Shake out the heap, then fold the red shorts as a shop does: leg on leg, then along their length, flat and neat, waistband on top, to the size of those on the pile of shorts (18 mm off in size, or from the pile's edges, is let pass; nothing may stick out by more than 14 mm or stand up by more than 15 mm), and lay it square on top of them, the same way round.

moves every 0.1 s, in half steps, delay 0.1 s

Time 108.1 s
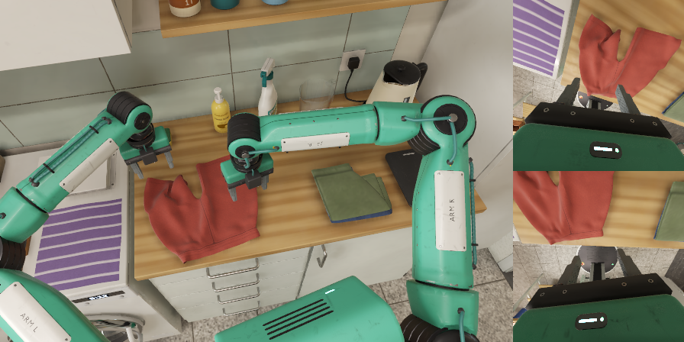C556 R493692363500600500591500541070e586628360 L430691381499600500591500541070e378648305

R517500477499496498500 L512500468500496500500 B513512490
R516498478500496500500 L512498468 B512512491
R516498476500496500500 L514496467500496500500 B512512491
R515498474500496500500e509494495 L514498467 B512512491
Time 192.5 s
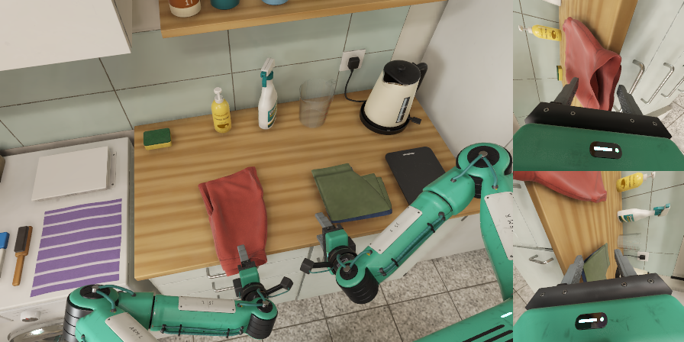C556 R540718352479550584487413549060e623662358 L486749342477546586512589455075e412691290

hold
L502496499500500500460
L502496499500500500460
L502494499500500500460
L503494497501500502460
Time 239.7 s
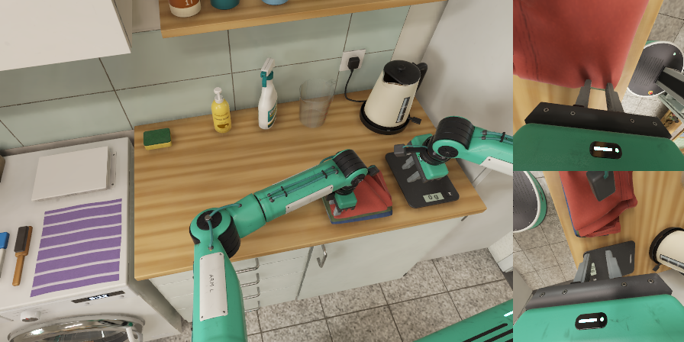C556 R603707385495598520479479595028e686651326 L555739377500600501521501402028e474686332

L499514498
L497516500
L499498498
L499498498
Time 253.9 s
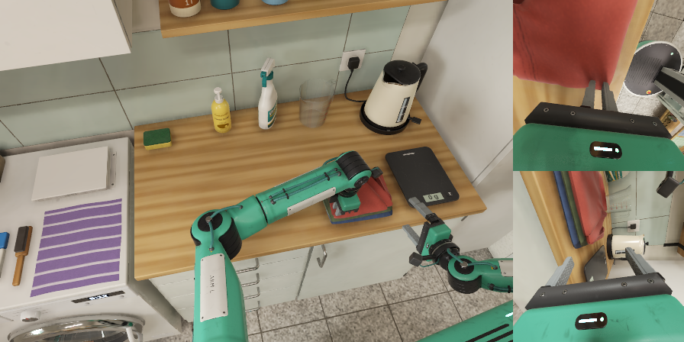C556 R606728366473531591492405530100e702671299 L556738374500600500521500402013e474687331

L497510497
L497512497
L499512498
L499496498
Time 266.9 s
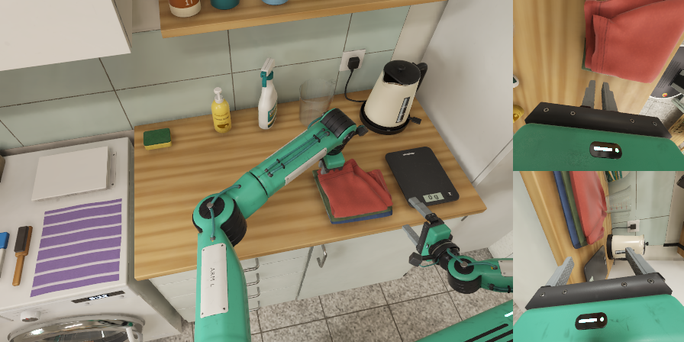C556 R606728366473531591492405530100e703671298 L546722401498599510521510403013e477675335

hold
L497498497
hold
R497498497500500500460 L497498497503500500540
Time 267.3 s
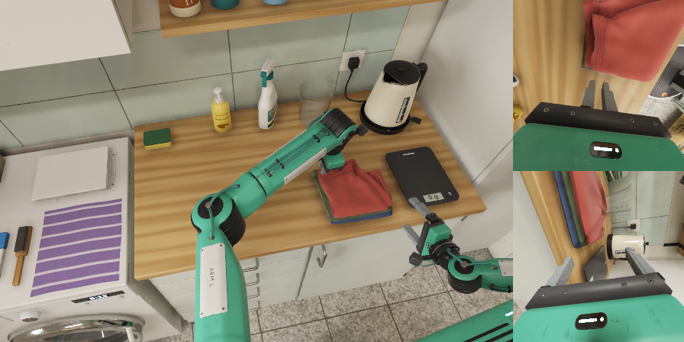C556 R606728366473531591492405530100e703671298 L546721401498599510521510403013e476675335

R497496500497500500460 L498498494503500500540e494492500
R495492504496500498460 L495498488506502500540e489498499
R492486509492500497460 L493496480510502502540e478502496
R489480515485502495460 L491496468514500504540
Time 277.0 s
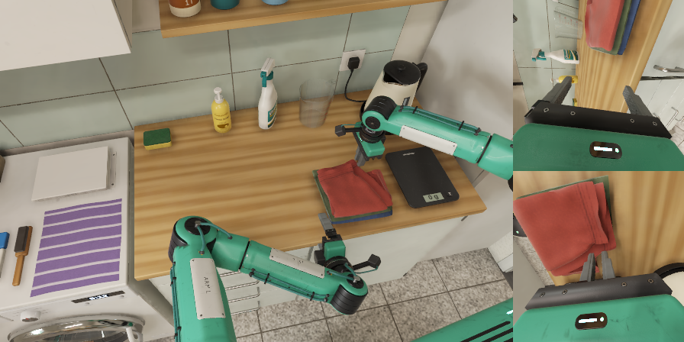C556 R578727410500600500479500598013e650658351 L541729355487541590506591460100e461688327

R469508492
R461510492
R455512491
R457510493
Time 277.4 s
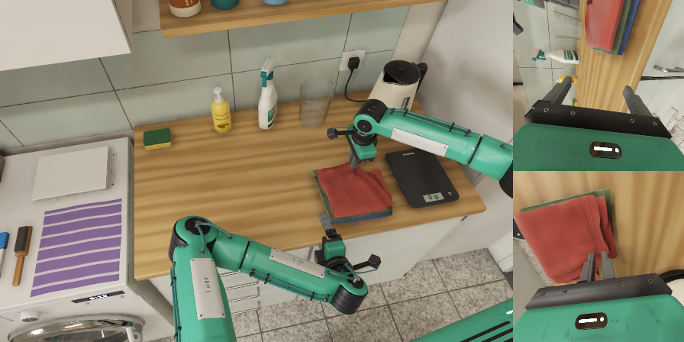C556 R572729409500600500479500598013e646660353 L542729355487541590506591460100e461688327

R465508493
R476506494
hold
R496500495
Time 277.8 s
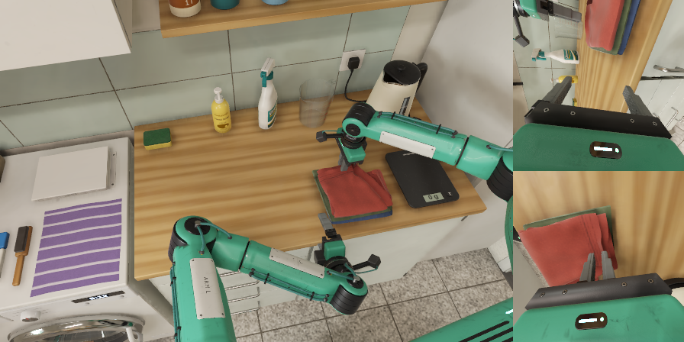C556 R565731408500600500479500598013e640662354 L541729355487541590506591460100e461688327

hold
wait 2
R499502498
R499508498
R500510497
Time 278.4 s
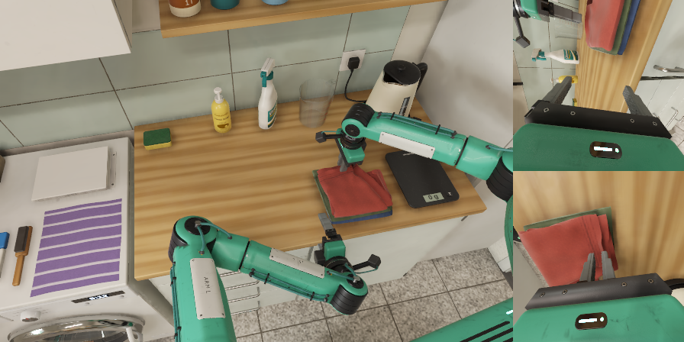C556 R565731408500600500479500598013e640662354 L542729355487541590506591460100e461688327

R500510497
R500508497
R499510498
R499510498
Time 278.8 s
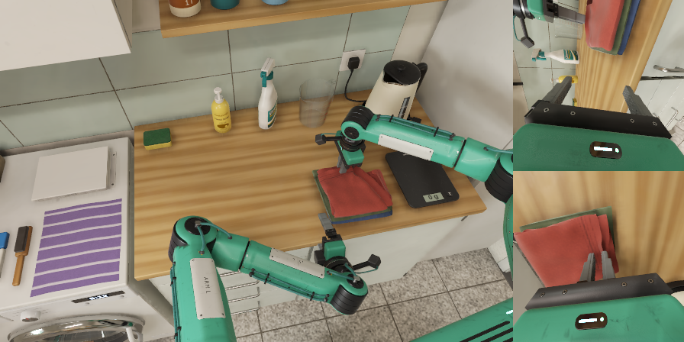C556 R565734408500600500479500598013e640663354 L542729355487541590506591460100e461688327

R499510498
R500510497
R500510497e490502504
R500510497
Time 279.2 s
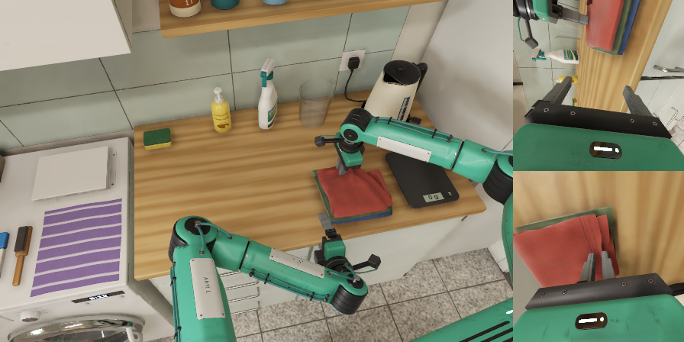C556 R565737408500600500479500598013e639665354 L541729355487541590506591460100e461688327

R499508498
R499510496
R500510497
R500510497
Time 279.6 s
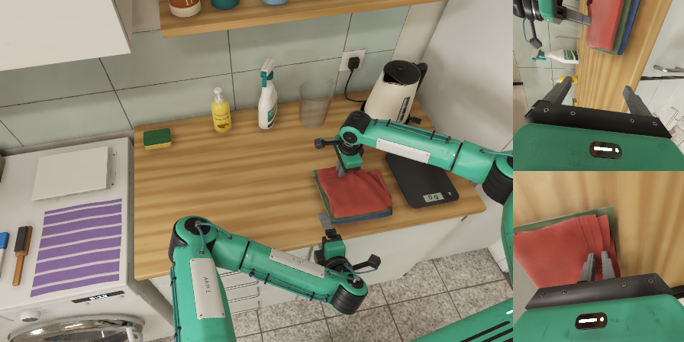C556 R565739408500600500479500598013e639665354 L541729355487541590506591460100e461688327

R499510498
R499510498
R499512498
R499498498
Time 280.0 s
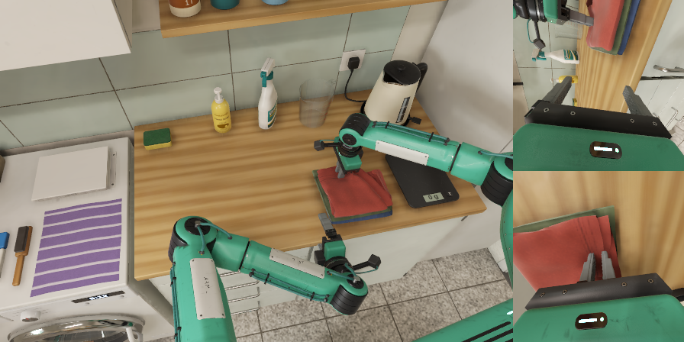C556 R565741408500600500479500598013e639666354 L542729355487541590506591460100e461688327

hold
hold
hold
hold
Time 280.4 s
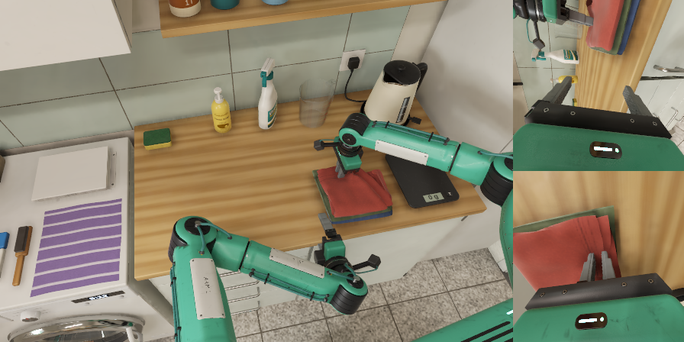C556 R565741408500600500479500598013e639666354 L541729355487541590506591460100e461688327

hold
R500502497
R500504497
R500508497
hold
R499508498
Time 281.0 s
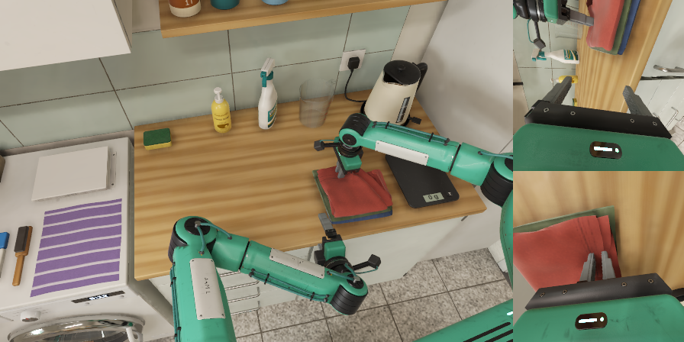C556 R565741408500600500479500598013e639666354 L541729355487541590506591460100e461688327

R499510498
R500510497
hold
R500512497
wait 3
R500502497
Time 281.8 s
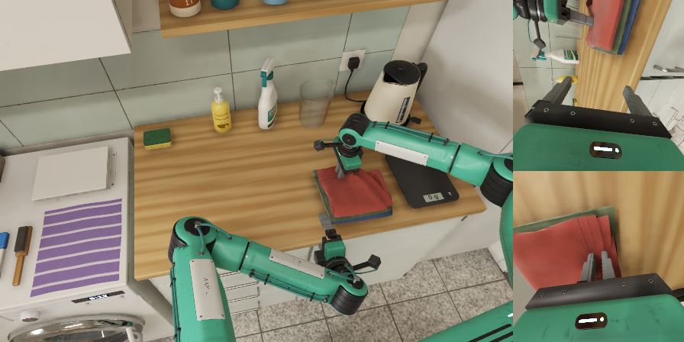C556 R565741408500600500479500598013e638666354 L541729355487541590506591460100e461688327

R500488497
R500468497
R500450497
R505446493500498500500
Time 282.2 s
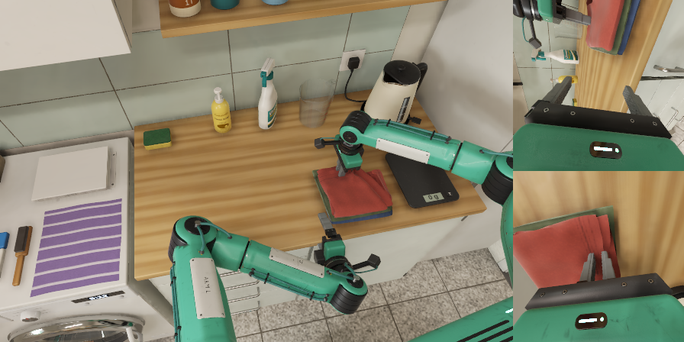C556 R565739408500600500479500598013e639665354 L541729355487541590506591460100e461688327

R511454488
R527462482
R540470476
R541482477e538484488
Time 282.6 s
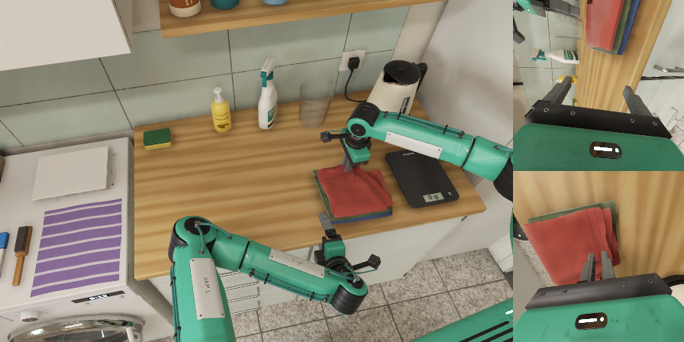C556 R569728405500600500478500598013e644661353 L541729355487541590506591460100e461688327

R530490482e525490492
R513494491
hold
hold
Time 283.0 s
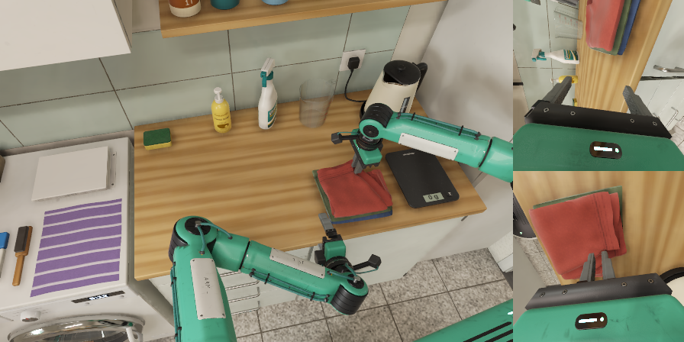C556 R574726403500600500478500598013e651659351 L542729355487541590506591460100e461688327

hold
R503500495500498500513
R508502491500494500500
R516504488502488499500
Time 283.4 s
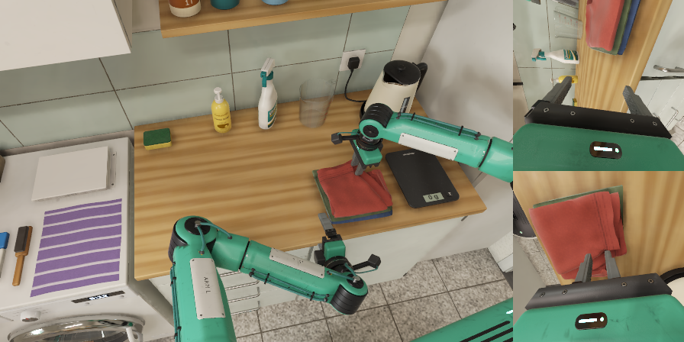C556 R575727402500600500477500597026e651659351 L541729355487541590506591460100e461688327

R522506486502482499500
R524508485500480500500
R524510482500480500500
R524510482500480500500
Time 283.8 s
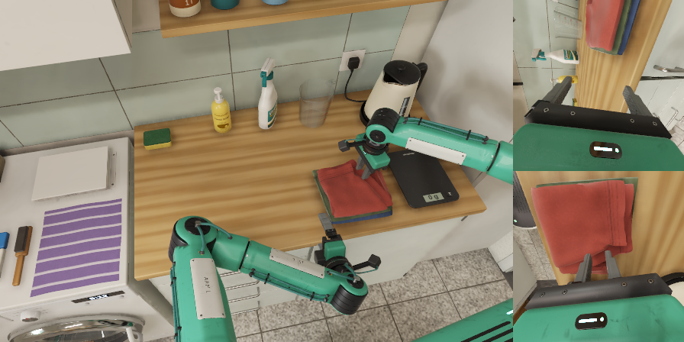C556 R580729400500600500465500594026e655660349 L542729355487541590506591460100e461688327

R524508485500480500500
R518504487500484500500
R511502491500490500500
hold
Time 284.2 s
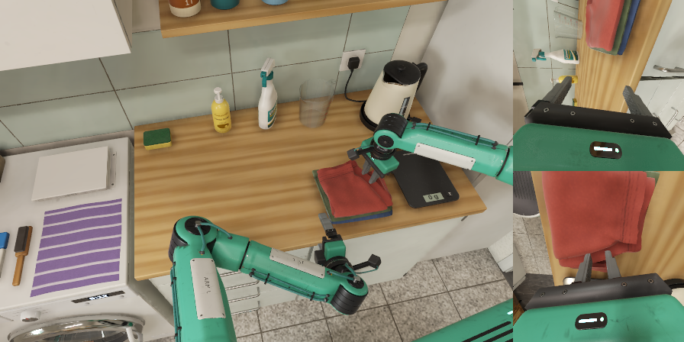C556 R584730397500600500453500588026e660660346 L542729355487541590506591460100e461688327

hold
R497498497
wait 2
R499504498
R499508498
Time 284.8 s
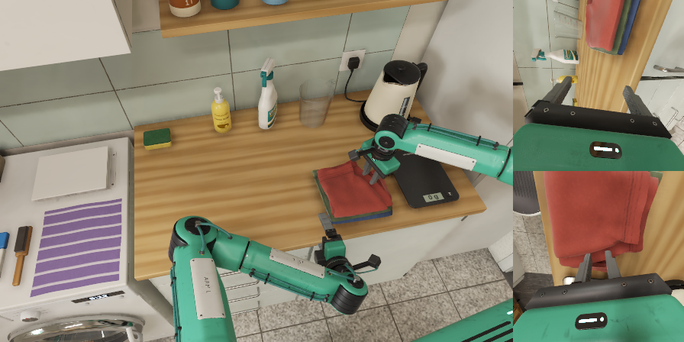C556 R584731397500600500453500588026e661661346 L542729355487541590506591460100e461688327

R499510498
R499510498
R499510496
R499508496
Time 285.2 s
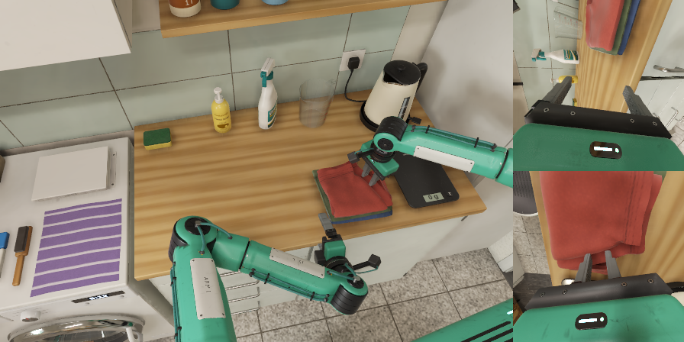C556 R584734397500600500453500588026e660662346 L542729355487541590506591460100e461688327

R499508498
R499510498
R497510497
R497510497
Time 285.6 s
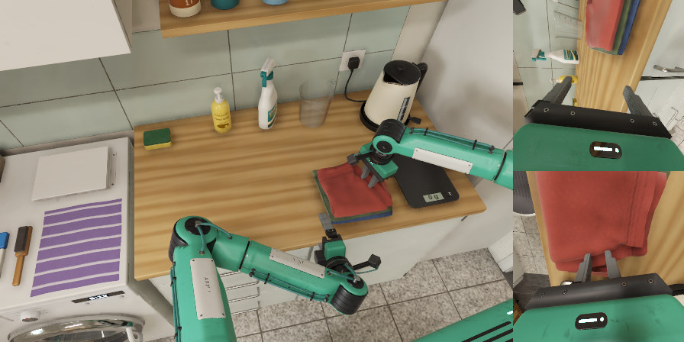C556 R585736397500600500453500588026e660663346 L542729355487541590506591460100e461688327

R499510498
R500510497
R500510497
R499510498
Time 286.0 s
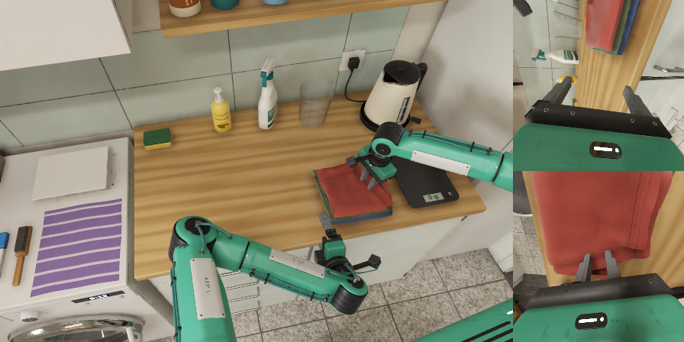C556 R584738397500600500453500588026e660664346 L542729355487541590506591460100e461688327

R499510498e493500504
R499510498
R499510498502500499500
R500512497
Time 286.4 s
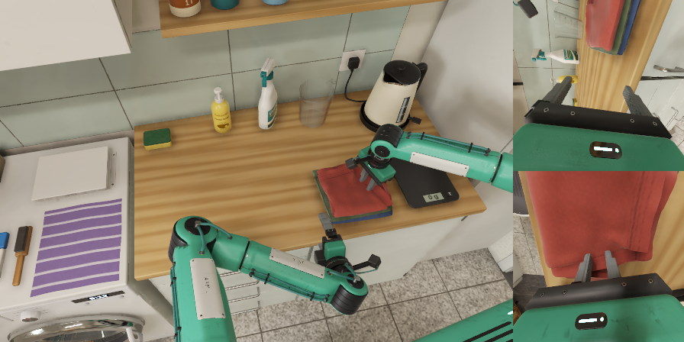C556 R584740397500600500453500588026e659664346 L542729355487541590506591460100e461687327

R499498498500500500500
hold
R499500498
hold
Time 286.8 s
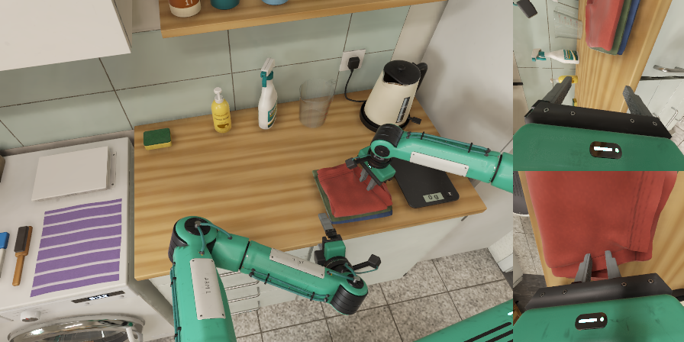C556 R584740397500600500453500588026e659664346 L542729355487541590506591460100e461688327

hold
hold
R499502498
R500506497
R500508497
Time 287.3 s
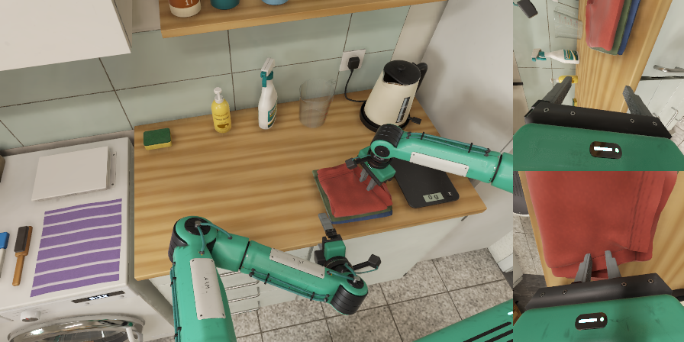C556 R584740397500600500453500588026e659664346 L542729355487541590506591460100e461687327

R500508497
R499510498
hold
R500512497
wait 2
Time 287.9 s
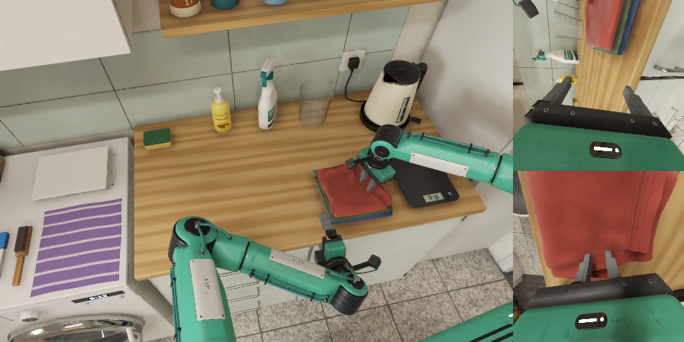C556 R584741397500600500453500588026e659665346 L542729355487541590506591460100e461687327

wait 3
R500506497
R500500497
R499488498
R497472497502500499500
R499456496
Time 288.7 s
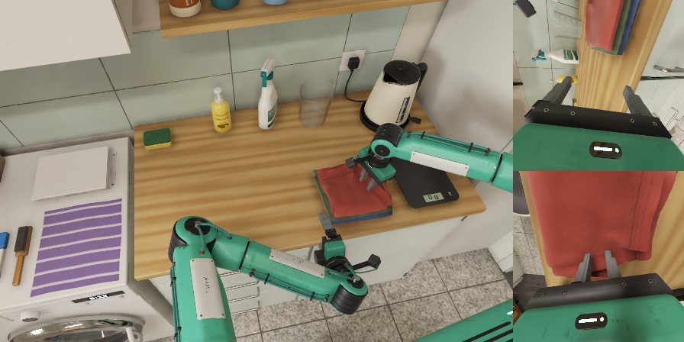C556 R584739397500600500453500588026e659665346 L542729355487541590506591460100e461688327

R502446496502502499500
R507444499500508500500
R514444504500512500500
R522444507500514500500
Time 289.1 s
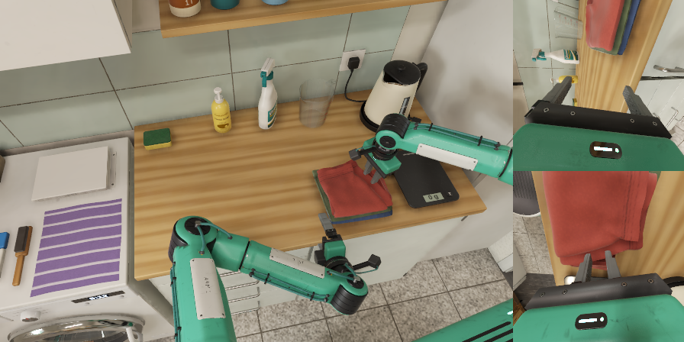C556 R586729397500600500456500590026e661661346 L542729355487541590506591460100e461687327

R529446509500516500500e513474494
R530446511500514500500e515472493
R528448510500514500500
R523450512500512500500
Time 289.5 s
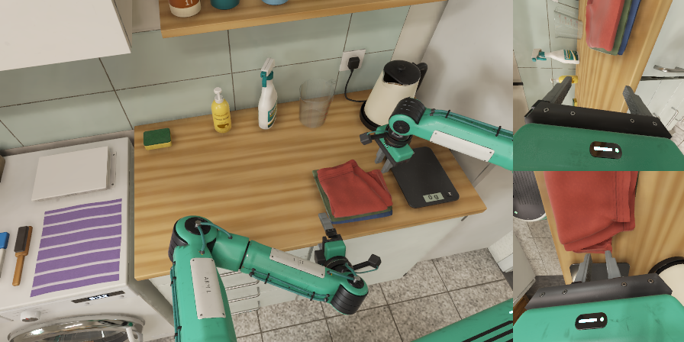C556 R591719399500600500464500593026e665655344 L542729355487541590506591460100e461687327

R522450513500512500500
R519458513500510500500
R516466510500508500500
R509476508
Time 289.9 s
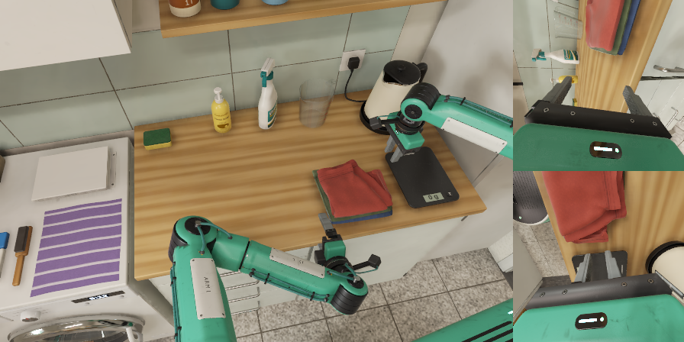C556 R596709403500600500473500596026e667652342 L542729355487541590506591460100e461687327

R505484503500502500500
R500492500
hold
hold
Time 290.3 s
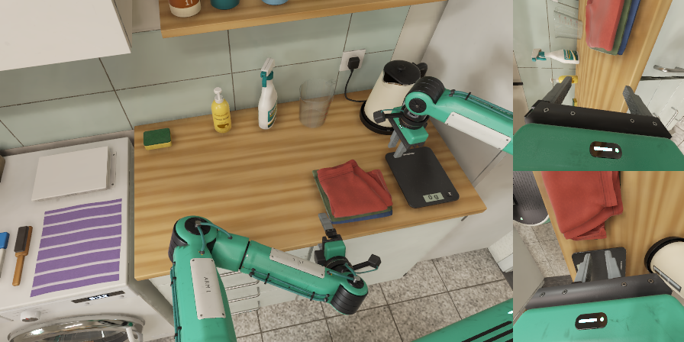C556 R598706404500600500475500597026e667650342 L542729355487541590506591460100e461687327

hold
R501496489502500499540
R504494480503502500540
R506492468506502500540
R509490452510500502540
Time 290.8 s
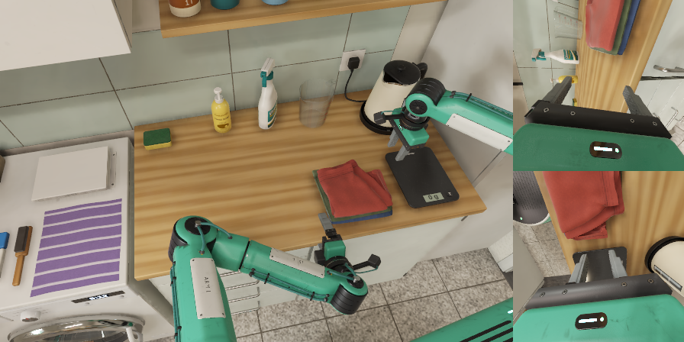C556 R598706402500600501475499597051e669650341 L542729355487541590506591460100e461687327

R513488439511500504540e546494465
R513486430511500504521e548492461
R514484427513502502500
R514484427513502502500
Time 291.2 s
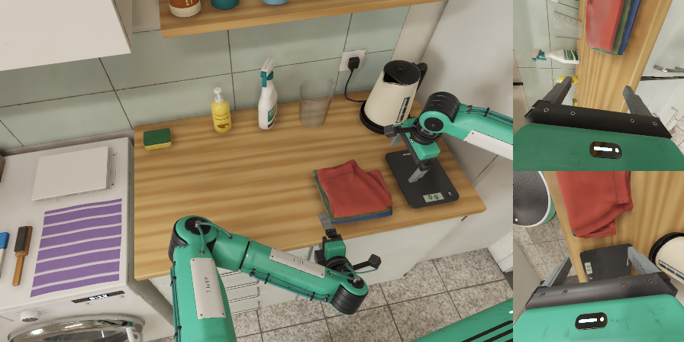C556 R601704391498600509476491597110e678649334 L542729355487541590506591460100e461687327

R515484429513500502500
R515486429511500504500
R513486436511500504500
R511488445508500503500
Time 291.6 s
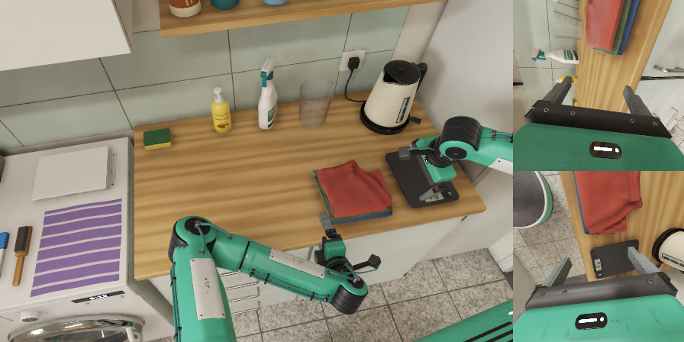C556 R604701376496598519477481595110e688649324 L542729355487541590506591460100e461687327

R506492461506500500500
R503494473503500500500
hold
hold
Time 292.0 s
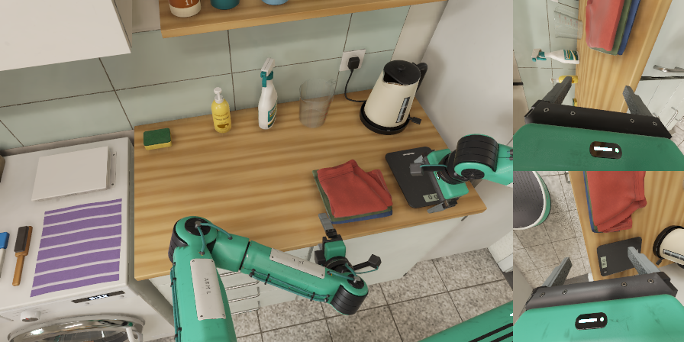C556 R606699368495597524477476594110e693650317 L542729355487541590506591460100e461687327

hold
R493502498500500500460
R485506498499502498460
R472512501496502498460e480496528
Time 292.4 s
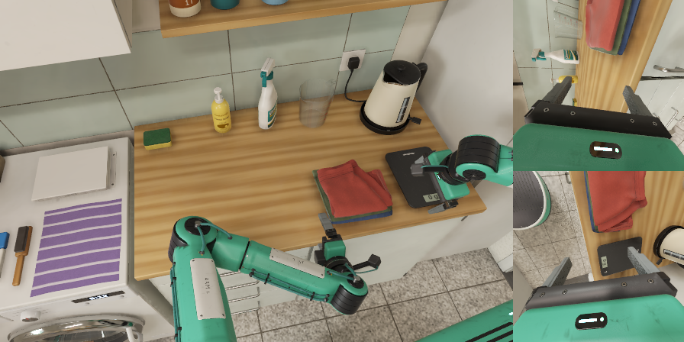C556 R606699367495597524477476594109e693650317 L542729355487541590506591460100e461687327

R459518504494500500460
R447526506493500498462
R439534506490500498500
R433538508490502498500
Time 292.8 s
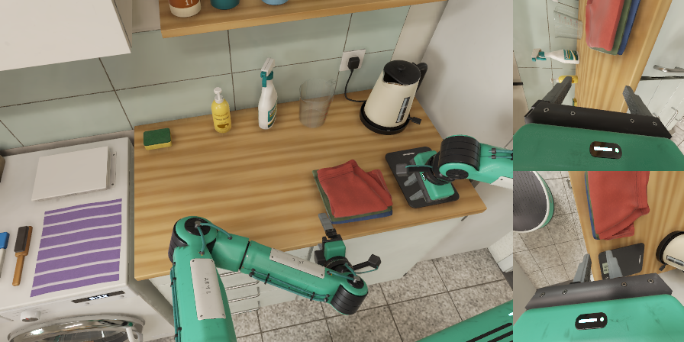C556 R598704369496598520478480595022e687650325 L542729355487541590506591460100e461688327

R431540509490502498500
R433542508490502498500
R436542508490500498500e434514549
R437544510490500498500
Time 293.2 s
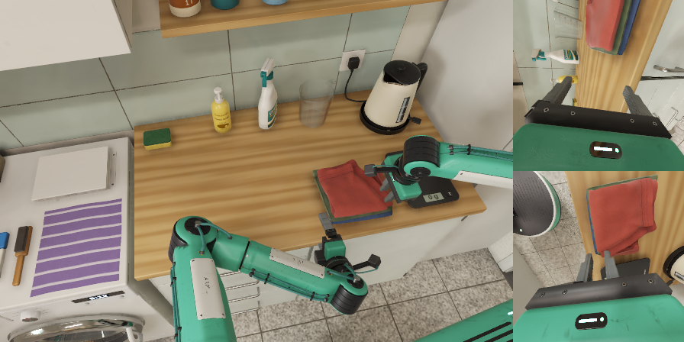C556 R584712371498599512479488597022e674653337 L542729355487541590506591460100e461688327

R438544511490500498500
R440548510492500499500
R444546512493500498500
R453540509493500498500
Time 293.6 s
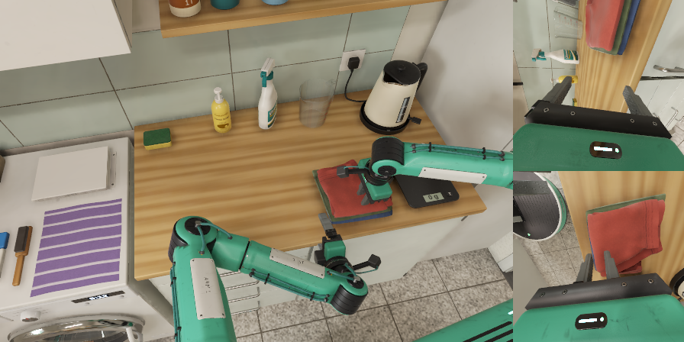C556 R572722374499600505478495598022e661657346 L542729355487541590506591460100e461687327

R461532507
R474522504497500500500
R486512502
R494504500
